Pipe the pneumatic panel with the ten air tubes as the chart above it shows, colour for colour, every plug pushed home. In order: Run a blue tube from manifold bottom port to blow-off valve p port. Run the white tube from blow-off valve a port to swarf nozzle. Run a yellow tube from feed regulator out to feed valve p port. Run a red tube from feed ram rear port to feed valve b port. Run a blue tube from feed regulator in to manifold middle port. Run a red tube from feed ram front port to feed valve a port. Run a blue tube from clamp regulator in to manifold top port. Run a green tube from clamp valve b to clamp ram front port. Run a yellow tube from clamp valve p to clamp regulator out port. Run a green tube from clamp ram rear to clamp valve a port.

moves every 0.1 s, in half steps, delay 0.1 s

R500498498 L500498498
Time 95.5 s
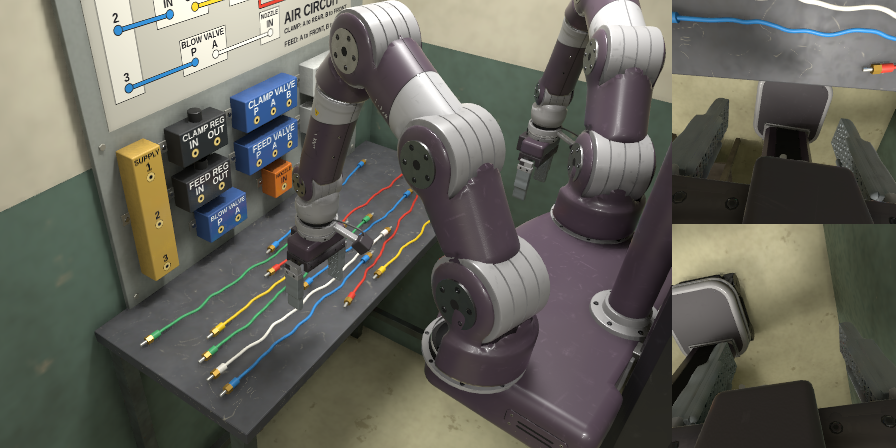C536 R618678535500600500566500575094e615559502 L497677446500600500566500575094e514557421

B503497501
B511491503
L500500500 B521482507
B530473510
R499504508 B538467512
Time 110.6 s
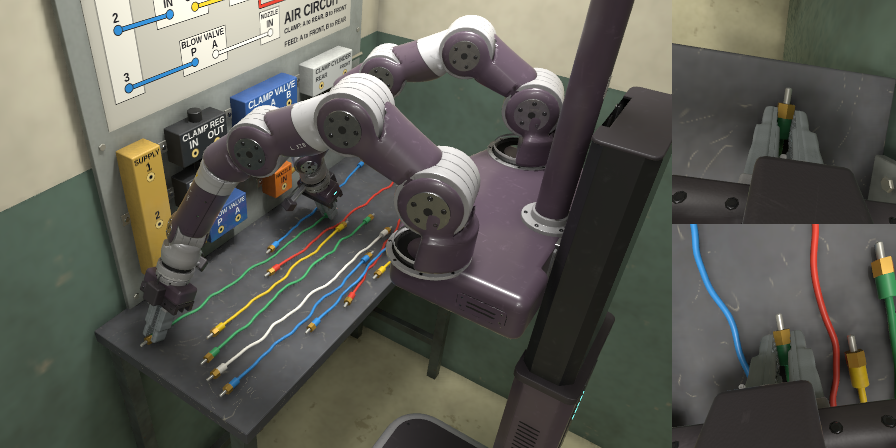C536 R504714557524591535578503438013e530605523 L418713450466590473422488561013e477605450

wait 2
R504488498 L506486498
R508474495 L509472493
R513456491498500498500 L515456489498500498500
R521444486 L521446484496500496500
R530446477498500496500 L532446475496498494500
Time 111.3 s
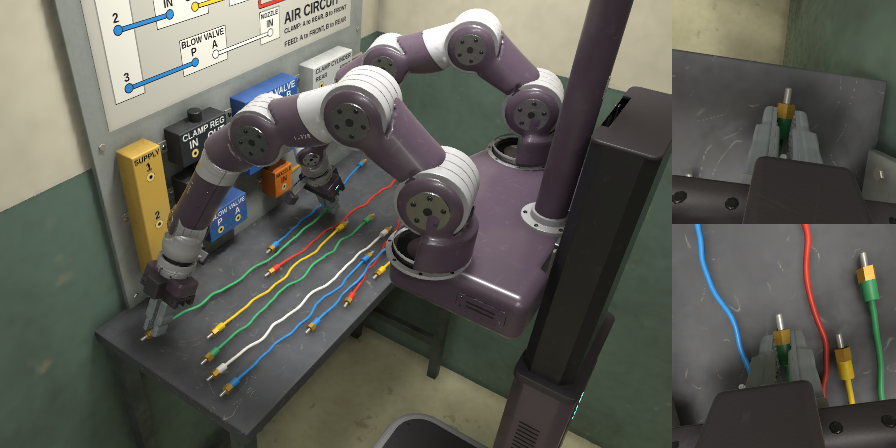C536 R506707555524591534579502438013e531600522 L420706448466590473422489562013e479600449

R539456469496500494500 L545454466495498492500
R557470457495500492500 L560468453493498491500
R570482446493500491500 L573482440491498487500
R575488439493498489500 L581488433489498487500
R575492439493498489500 L585490433489498487500
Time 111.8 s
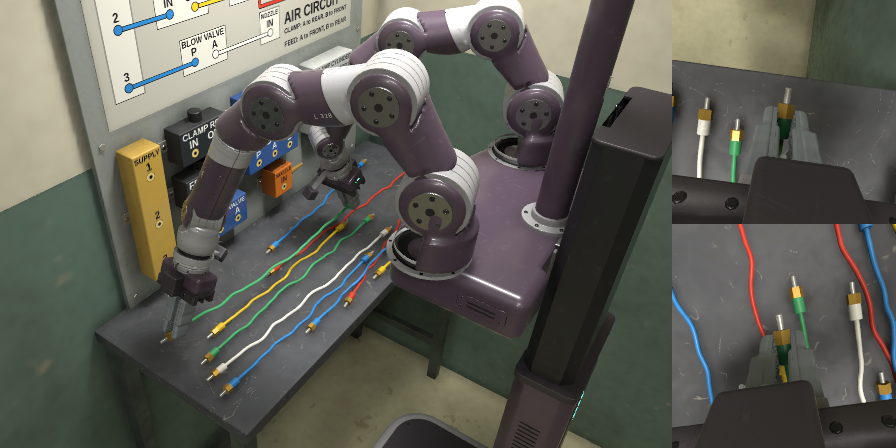C536 R519698544529591531579496439013e536587518 L435697436474591468421499561013e484586444

R577492439491498489500 L585490433489496487500
R575494439491500489500 L583492433489496485500
R570504446493500491500 L575502439489498487500e506488481
R560516453493500493500 L566514448491498491500e505502484
R551528460 L557528457493498493500e503516484
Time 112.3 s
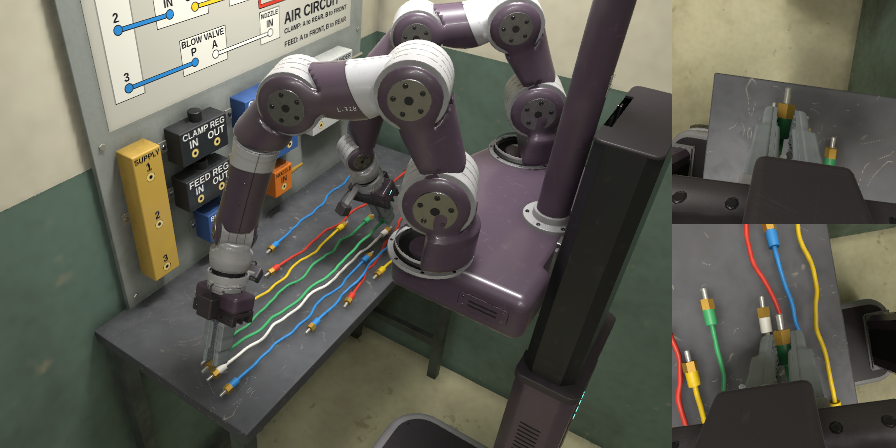C536 R540699528537589526579484441013e540581509 L457697418485590458420514559013e490581437

R543538466498500496500 L547536464
R539542469 L541538466498500496500
R536542471496500498500 L540538471498500498500
R528540478 L532538477498500498500
R519534486 L521532486
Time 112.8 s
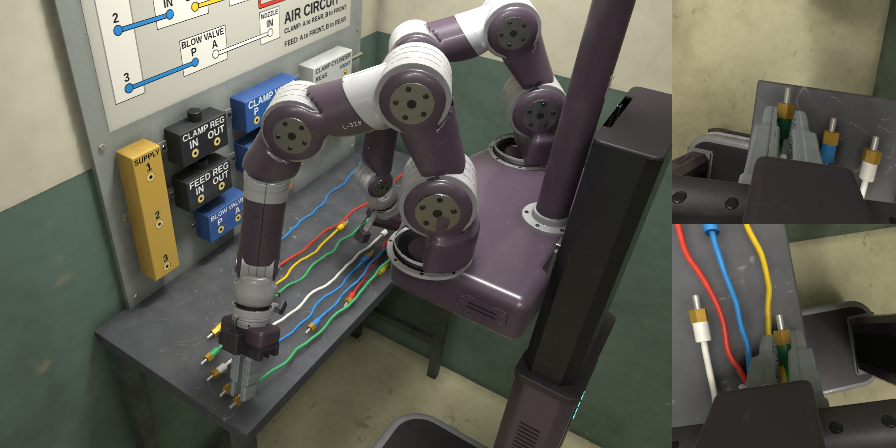C536 R549710519539589524579481442013e539590504 L468708409489589456421518558013e492590432

R510524495 L511524493
R504516500500500500500 L504514500
R504516500 L504506502
hold
hold
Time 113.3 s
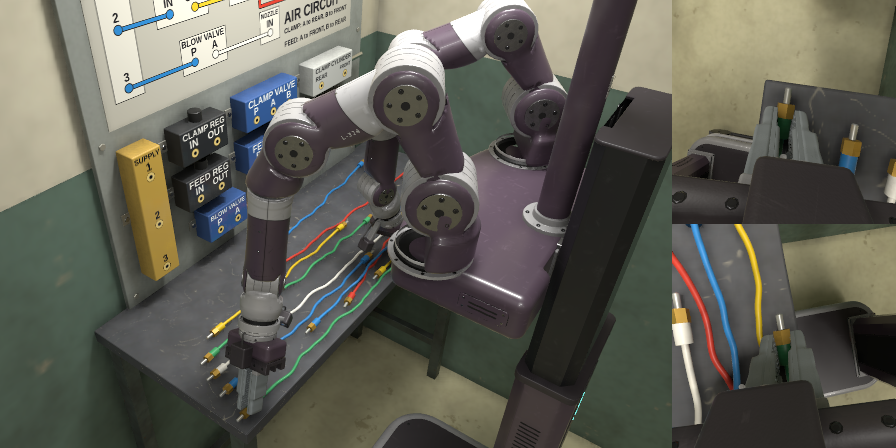C536 R550712519539589525579482441013e539592503 L469712408489589456421519558013e492594432

hold
hold
hold
L498496502
hold
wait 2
